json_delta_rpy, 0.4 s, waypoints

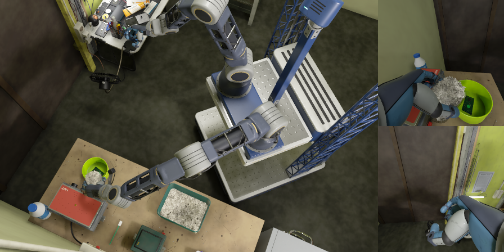R 586 -434 273, 67 21 -71, 30 -95 0, 19, tips 14 18 91, 14 62 92, 5 37 62, -8 34 55. L 918 66 122, -6 -60 -80, -100 9 0, 62, tips 13 -2 105, 18 -77 105, 3 -77 105, -11 -77 102. Camera 702 503 1545, -16 -35 -93, -93 36 2

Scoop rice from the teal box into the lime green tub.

{"right": {"position": {"x": -0.1, "y": 0.2, "z": 0.2}, "thumb": {"thumb_x": -0.7, "thumb_y": -0.8, "thumb_z": 0.1}, "index": {"index_x": -0.1, "index_y": -0.9, "index_z": -0.1}, "middle": {"middle_x": 0.0, "middle_y": -0.1, "middle_z": -1.4}, "ring": {"ring_x": 0.0, "ring_y": -0.1, "ring_z": -0.3}}, "left": {"position": {"x": -0.3, "y": -2.5, "z": -0.2}, "rotation": {"roll": 5.7, "pitch": -0.6, "yaw": 0.0}, "grip": 0.59, "thumb": {"thumb_x": 3.1, "thumb_y": -46.0, "thumb_z": -11.0}, "index": {"index_x": -0.5, "index_y": 25.3, "index_z": -1.9}, "middle": {"middle_x": -0.1, "middle_y": 13.5, "middle_z": -1.4}, "ring": {"ring_x": 0.2, "ring_y": 6.7, "ring_z": 0.0}}}
